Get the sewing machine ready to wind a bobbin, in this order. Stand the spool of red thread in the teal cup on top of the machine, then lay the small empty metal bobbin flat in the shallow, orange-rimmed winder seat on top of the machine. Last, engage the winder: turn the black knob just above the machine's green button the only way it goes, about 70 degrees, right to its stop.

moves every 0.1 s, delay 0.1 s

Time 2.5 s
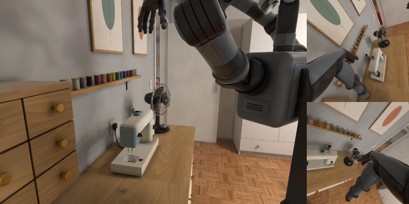C514 R571479510499600500449500586096t517487622i529606624m506607625r482607621e664461514 L505474445501600500551500414096t517513622i529394623m506393625r482393621e526483354

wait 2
Lr501511502
Lr504542495
Lr505563468
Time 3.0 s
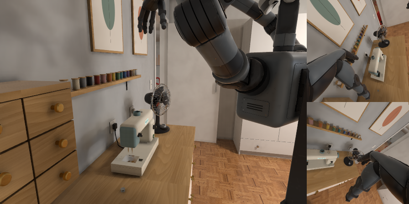C514 R571479510499600500449500586096t517487622i529606624m506607625r482607621e664461514 L505474445501600500551500414096t517513622i529394623m506393625r482396622e526483354

Lr503550450
Lr501523457
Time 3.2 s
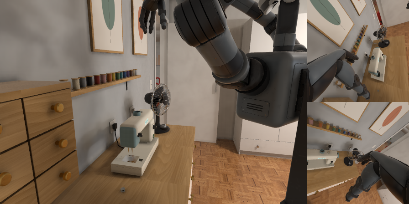C514 R571479510499600500449500586096t517487622i529606624m506607625r482607621e664461514 L505474445501600500551500414096t517513622i529394623m506393625r486438613e526483354

hold
Lr500501493
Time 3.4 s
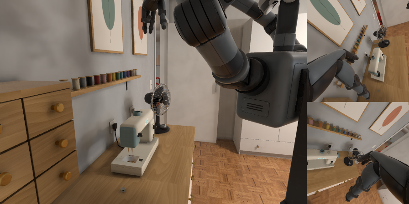C514 R571479510499600500449500586096t517487622i529606624m506607625r482607621e664461514 L505474445501600500551500414096t517513622i529394623m506393625r487460576e526483354

Lr500499495
L493503505t500494502i499506501m500506500
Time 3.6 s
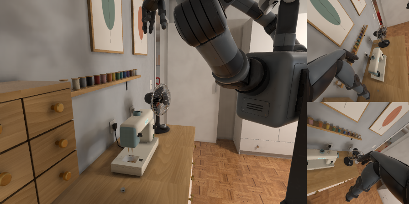C514 R571479510499600500449500586096t517487622i529606624m506607625r482607621e664461514 L505474445500600500551500414096t517513622i529394623m506393625r487461570e526483354

L483508512500500501500t500489502i499511501m500512500
L473513519500500502500t500488501i499511500m500512500
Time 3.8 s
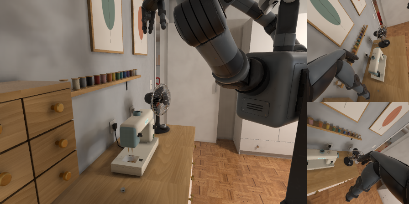C514 R571479510499600500449500586096t517487622i529606624m506607625r482607621e664461514 L504475446500600500551500414096t517512622i529396624m506395625r487460567e526483355

L465515524501500502500t500488500i499512500m500512500
L462517527501500502500t500490500i499512500m500512500
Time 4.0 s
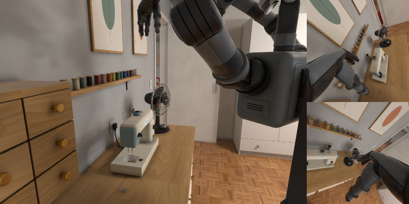C514 R571479510499600500449500586096t517487622i529606624m506607625r482607621e664461514 L498477449499600500551501414082t517503624i528405625m506404625r487460567e524483357

L461519527501500503500t500488500i499512500m500512500
L461518527501500503500t500494500i500502500m500502500
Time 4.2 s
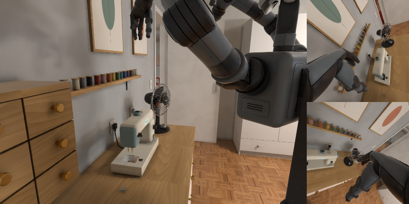C514 R571479510499600500449500586096t517487622i529606624m506607625r482607621e664461514 L490481455498600501551501414068t517496624i527412625m506411625r487460567e520483360

L461517527501500503500t501481499i499508500m500507499r500500498
L461517528501500503500t500498500i500503500m500504500r500500501
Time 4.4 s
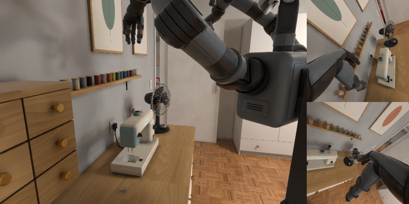C514 R571479510499600500449500586096t517487622i529606624m506607625r482607621e664461514 L481485461497600501551503414056t517490624i527418625m506416625r487460567e516484365

L461518528501500504500t500498500m500503500r500500501
L461519528t499504500m500501500r500500501
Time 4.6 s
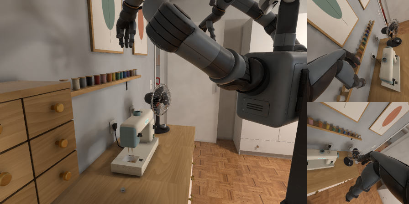C514 R571479510499600500449500586096t517487622i529606624m506607625r482607621e664461514 L473489467495600501550504414045t517482624i526421625m506420624r487460566e510486370

L460519527500500503500
L460518527501500503500
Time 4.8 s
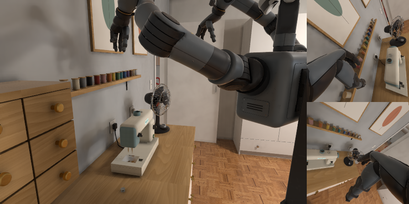C514 R571479510499600500449500586096t517487622i529606624m506607625r482607621e664461514 L464493473493600502550505414048t517485624i526421625m506420624r487460567e506490376

L461517527501500504500
L462518527501500504500
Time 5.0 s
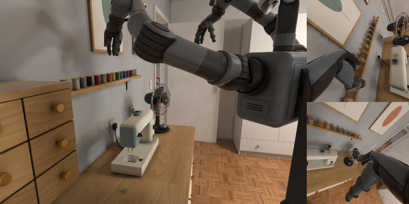C514 R571479510499600500449500586096t517487622i529606624m506607625r482607621e664461514 L458496477492600502550506414048t517485624i526421625m506420624r487460567e501494383

L463518527501500503500e490512532
L466519523501500503500
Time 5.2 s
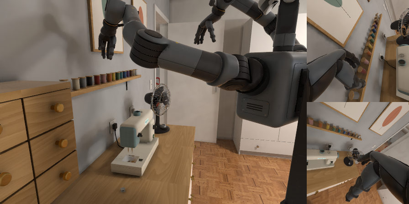C514 R571479510499600500449500586096t517487622i529606624m506607625r482607621e664461514 L447501485489599503550508414048t517486624i527421625m506420624r487460567e498497391

L471519518
L479518511
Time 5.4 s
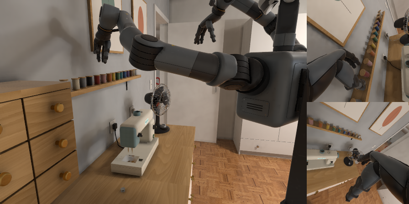C514 R571479510499600500449500586096t517487622i529606624m506607625r482607621e664461514 L439505490488599503550509414048t517486624i527421625m506421624r487460567e496499397

L487513505
L493508501
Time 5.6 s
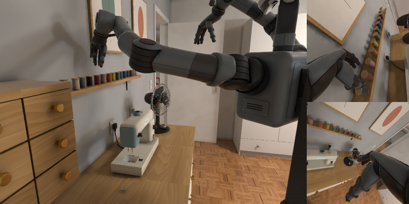C514 R571479510499600500449500586096t517487622i529606624m506607625r482607621e664461514 L434509493487599503550509414048t517486624i527421625m506421624r487460567e496501401

hold
L500500500
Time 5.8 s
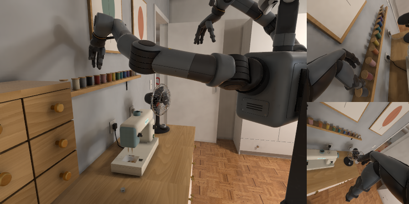C514 R571479510499600500449500586096t517487622i529606624m506607625r482607621e664461514 L433511493487599503550509414048t517486624i527421625m506421624r487460567e495502402

hold
hold
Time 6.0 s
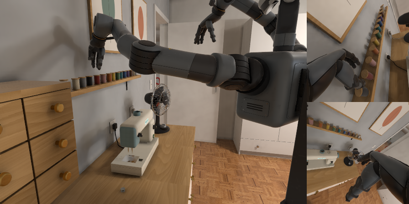C514 R571479510499600500449500586096t517487622i529606624m506607625r482607621e664461514 L432512493487599503550510414048t517486624i527421625m506421624r487460567e495502402

hold
hold
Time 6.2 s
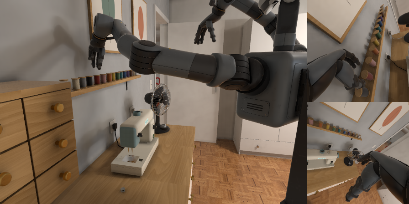C514 R571479510499600500449500586096t517487622i529606624m506607625r482607621e664461514 L433512493487599503550510414048t517486624i527421625m506421624r487460567e495502402

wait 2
L500501500
L497508502
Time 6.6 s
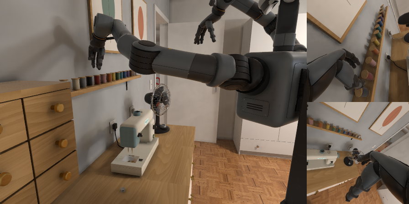C514 R571479510499600500449500586096t517487622i529606624m506607625r482607621e664461514 L432512493487599504550510414048t517486624i527421625m506421624r487460567e495502402

L495516504
L495521503
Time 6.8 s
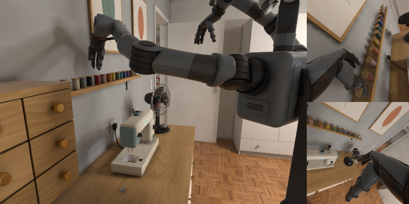C514 R571479510499600500449500586096t517487622i529606624m506607625r482607621e664461514 L432513494486599504550510414048t517486624i527421625m506421624r487460567e495503402

L497522502
L499521501
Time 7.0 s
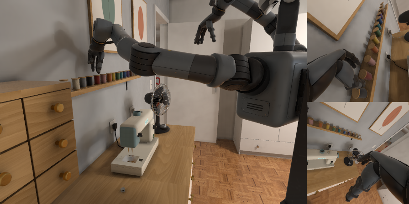C514 R571479510499600500449500586096t517487622i529606624m506607625r482607621e664461514 L431518494487599503550510414048t517486624i527421625m506421624r487460567e495504402

L500517500
L501510500
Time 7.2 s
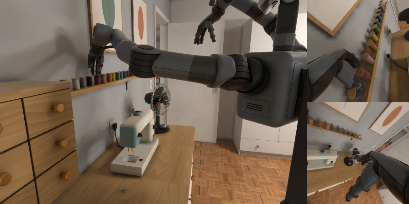C514 R571479510499600500449500586096t517487622i529606624m506607625r482607621e664461514 L430522495487599503550510414048t517486624i527421625m506421624r487460567e495506401

hold
hold
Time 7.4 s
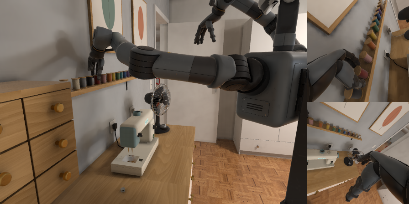C514 R571479510499600500449500586096t517487622i529606624m506607625r482607621e664461514 L430525495487599504550510414048t517486624i527421625m506421624r487460567e495506400

hold
Lt500494500i499506500m500505500
Lt500489500i499511500m500511500
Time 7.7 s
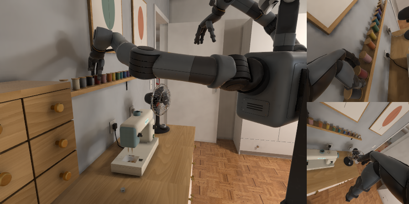C514 R571479510499600500449500586096t517487622i529606624m506607625r482607621e664461514 L431525495487599504550510414048t517486624i527421625m506421624r487460567e495506400

Lt500488500i499512500m500511500
Lt500499500i500501500m500500501
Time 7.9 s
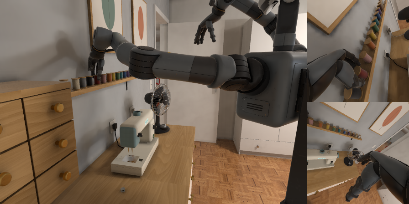C514 R571479510499600500449500586096t517487622i529606624m506607625r482607621e664461514 L431525495487599504550510414042t517483624i526424625m506423624r487460567e495506400

Lt501495499i500502500m500501500r500500499
Lt501489497i500505498m500504498r500500497
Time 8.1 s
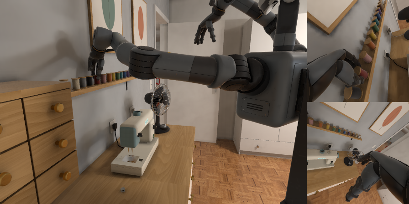C514 R571479510499600500449500586096t517487622i529606624m506607625r482607621e664461514 L431525495487599504550510414030t516476624i526430625m506430625r487460567e495506400

Lt501484496i499509498m500509497
Lm500507498r500500497
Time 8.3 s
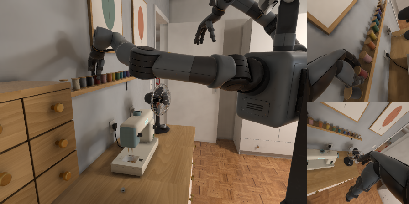C514 R571479510499600500449500586096t517487622i529606624m506607625r482607621e664461514 L431525495487599504550510414027t517474623i526430625m506430624r487460566e495506400

Lr500500497
Lt502489498m500505499r500500497
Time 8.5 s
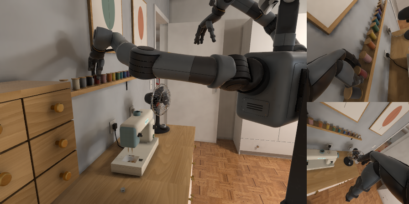C514 R571479510499600500449500586096t517487622i529606624m506607625r482607621e664461514 L431525495487599504550510414026t516474623i526431624m506431624r487460564e495506400

Lt502491498i500505499m500503499r500500497
Lr500500497
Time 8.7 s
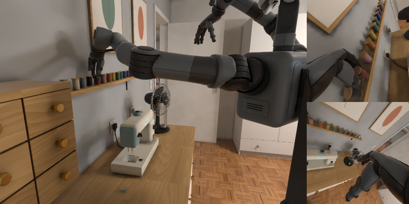C514 R571479510499600500449500586096t517487622i529606624m506607625r482607621e664461514 L431525495487599504550510414026t516474623i526431624m506431624r487460562e495506400

Lt501491498
L502495499r500499498
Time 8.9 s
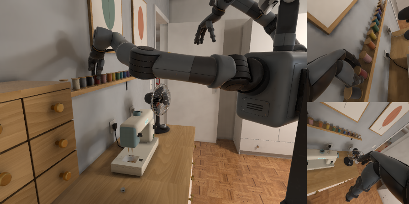C514 R571479510499600500449500586096t517487622i529606624m506607625r482607621e664461514 L431525495487599504550510414026t517474623i526431624m506431624r487460560e495506400

L506488498
L516485496
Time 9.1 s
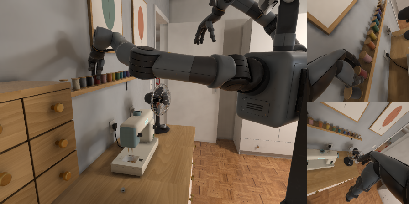C514 R571479510499600500449500586096t517487622i529606624m506607625r482607621e664461514 L431524495487599504550510414026t517474623i526431624m506431624r487459559e495506400

L529489494r500499498
L540497496t501490498i500506499m500504499
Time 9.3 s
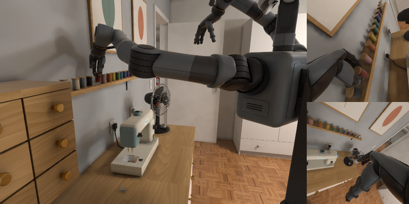C514 R571479510499600500449500586096t517487622i529606624m506607625r482607621e664461514 L434521494487599504550510414026t517474623i526431624m506431624r487459558e495505398

L546506502t501488498i499507499m500505499r500499499
L543514512t501487497e503495490
